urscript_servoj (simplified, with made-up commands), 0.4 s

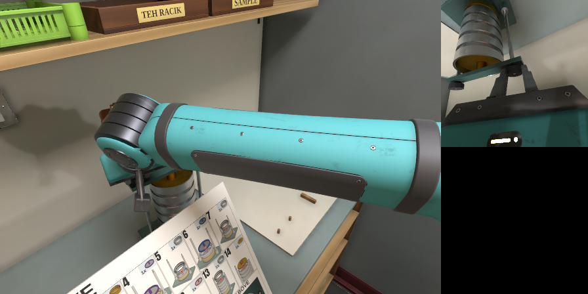R joints -34 3 92 -25 56 45, 713 350 1054, 61 -2 -79, 3 100 0, 30. Base. Camera 252 413 1407, 71 -43 -56, -54 -84 -3
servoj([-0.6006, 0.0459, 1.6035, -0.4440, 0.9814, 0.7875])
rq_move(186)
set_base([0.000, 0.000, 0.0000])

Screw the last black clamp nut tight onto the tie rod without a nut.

servoj([-0.6787, 0.2394, 1.3648, -0.6555, 1.5773, 1.6298])
rq_move(207)
set_base([0.000, 0.000, 0.0001])
